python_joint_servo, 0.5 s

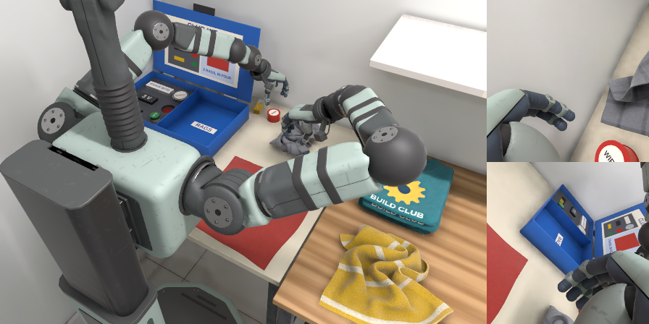R joints 159 56 21 120 18 -39 -93, 412 -194 163, 3 13 -99, 20 97 14, 36, tips 12 15 104, 18 64 105, 3 64 105, -10 64 102. L joints 123 -10 30 70 18 -14 -13, 637 -30 86, 1 -1 -100, -94 35 -2, 59, tips 13 -4 105, 20 -76 106, 5 -75 105, -8 -34 55. Torso joints 639. Base. Camera -334 -482 853, 61 36 -70, 50 -87 -1
right.servo_j([2.777, 0.971, 0.359, 2.087, 0.322, -0.687, -1.619])
right.gripper.move(0.036)
right.move_thumb(0.012, 0.015, 0.104)
right.move_index(0.018, 0.064, 0.105)
right.move_middle(0.003, 0.064, 0.105)
right.move_ring(-0.010, 0.064, 0.102)
left.servo_j([2.145, -0.166, 0.517, 1.226, 0.314, -0.237, -0.235])
left.gripper.move(0.059)
left.move_thumb(0.013, -0.004, 0.105)
left.move_index(0.020, -0.076, 0.106)
left.move_middle(0.005, -0.075, 0.105)
left.move_ring(-0.008, -0.034, 0.055)
torso.move(0.639)
base.move(0.000, 0.000, 0.000)

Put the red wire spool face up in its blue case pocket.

right.servo_j([2.776, 0.971, 0.359, 2.087, 0.321, -0.687, -1.619])
right.move_index(0.018, 0.063, 0.105)
left.servo_j([2.097, -0.168, 0.501, 1.224, 0.300, -0.195, -0.239])
left.gripper.move(0.060)
left.move_thumb(0.013, -0.003, 0.105)
left.move_index(0.020, -0.078, 0.106)
